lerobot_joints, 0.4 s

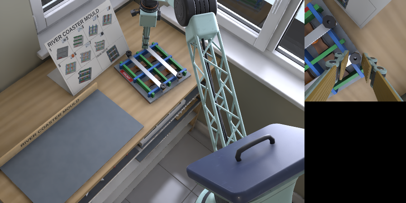R joints 31 56 71 0 53 -70, 858 -497 886, 0 0 -100, 63 -78 0, 38. Torso joints 121. Camera 72 567 2289, 30 -47 -83, -76 -65 9
{"j1.pos": 31.0, "j2.pos": 56.1, "j3.pos": 71.3, "j4.pos": 0.0, "j5.pos": 52.6, "j6.pos": -70.1, "grip.pos": 21, "t1.pos": 121.1}

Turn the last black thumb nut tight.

{"j1.pos": 31.0, "j2.pos": 56.1, "j3.pos": 71.2, "j4.pos": 0.0, "j5.pos": 52.7, "j6.pos": -108.5, "grip.pos": 21, "t1.pos": 121.1}
